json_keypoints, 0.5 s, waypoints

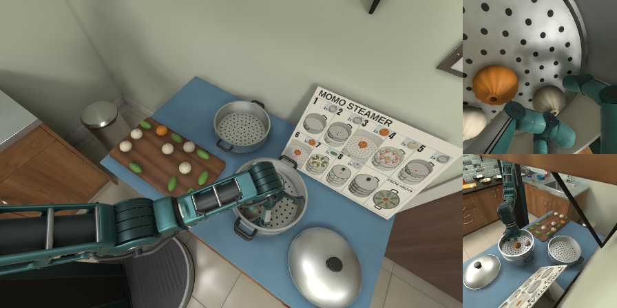R 585 -52 95, -23 -6 -97, -94 -26 24, 58, tips 0 29 106, 36 21 152, -36 21 153. Base. Camera 437 -174 739, 23 44 -87, 90 -44 1
{"arm": {"points": [612.6, -44.8, 211.0, 621.1, -42.2, 85.1, 548.2, -62.3, 103.9], "thumb": [0.0, 28.9, 106.4], "index": [35.7, 20.6, 151.9], "middle": [-36.1, 20.8, 152.6]}, "base": [0.0, 0.0, 0.000]}

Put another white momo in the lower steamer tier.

{"arm": {"points": [612.6, -44.8, 246.0, 621.1, -42.2, 120.1, 548.2, -62.2, 138.9], "thumb": [0.0, 29.0, 106.4], "index": [36.6, 21.2, 151.2], "middle": [-37.0, 21.4, 151.5]}, "base": [0.3, 0.0, 0.001]}
